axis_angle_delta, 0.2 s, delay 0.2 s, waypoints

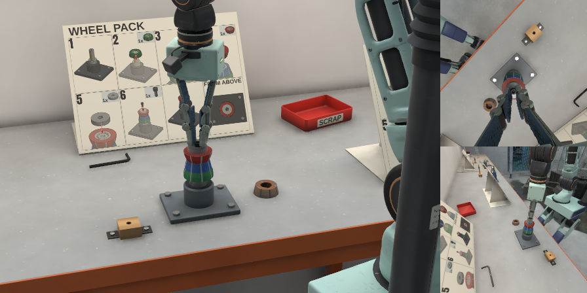R 499 148 158, 1 -1 -100, 66 75 0, 11. Camera -646 710 734, 80 -43 -43, -47 -88 -1

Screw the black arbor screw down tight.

position: 0.0 0.0 0.0; rotation: 0.01 0.00 -1.00 53.8; gripper: 0.0
